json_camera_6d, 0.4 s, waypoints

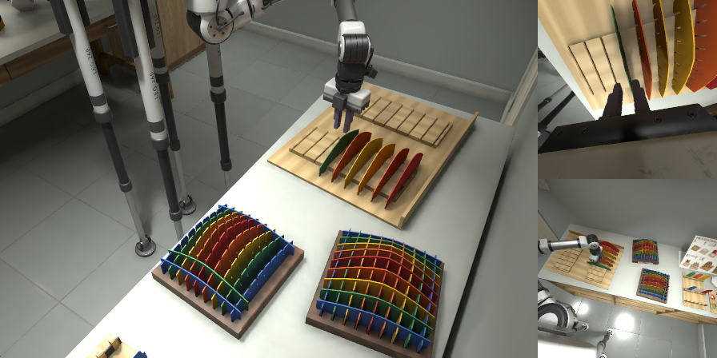R 199 -145 1136, 0 72 69, 79 43 -44, 18. Base. Camera 1631, 1 -72 -69
{"arm": {"position": [0.199, -0.145, 1.136], "rotation": [0.615, -0.543, 0.571, 0.788, 0.428, -0.442], "gripper": 0.018}, "base": [0.000, 0.000, 0.000]}

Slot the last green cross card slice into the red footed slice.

{"arm": {"position": [0.199, -0.111, 1.170], "rotation": [0.610, -0.552, 0.569, 0.792, 0.422, -0.441], "gripper": 0.019}, "base": [0.000, 0.000, 0.000]}
